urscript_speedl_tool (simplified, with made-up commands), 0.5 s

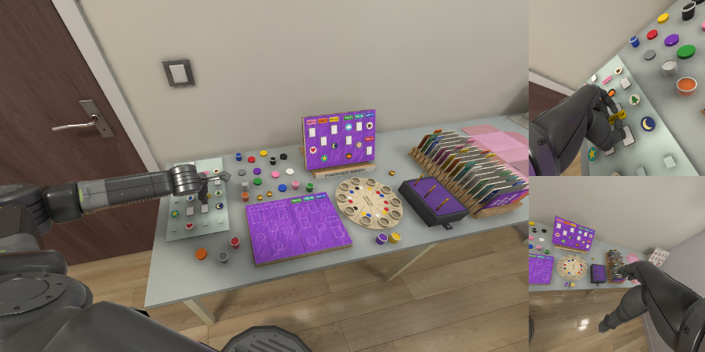R 426 60 152, 0 100 0, 34 0 94, 96, tips 15 -12 123, 21 106 124, 4 106 125, -13 107 122, -28 104 102. L -211 598 468, 0 100 -2, 21 -2 -98, 4, tips 18 -32 106, 18 -60 108, 7 -43 69, -10 -41 61, -21 -40 55. Base. Head 20 46. Camera 643, 0 73 69, 100 1 0

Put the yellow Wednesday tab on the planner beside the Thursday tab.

right: speedl(in_tool([-0.001, 0.001, 0.001, 0.00, 0.00, 0.00]), a=5)
right: rq_move(0)
right: set_thumb([0.000, 0.000, 0.000])
right: set_index([0.000, 0.000, 0.000])
right: set_middle([0.000, 0.000, 0.000])
right: set_ring([0.000, 0.000, 0.000])
right: set_little([0.000, 0.000, 0.000])
left: speedl(in_tool([0.221, 0.062, 0.003, 0.00, 0.00, 0.00]), a=5)
left: rq_move(250)
left: set_thumb([0.000, 0.000, 0.000])
left: set_index([0.000, 0.000, 0.000])
left: set_middle([0.000, 0.000, 0.000])
left: set_ring([0.000, 0.000, 0.000])
left: set_little([0.000, 0.000, 0.000])
set_base([0.000, 0.000, 0.000])
set_head([0.00, 0.00])
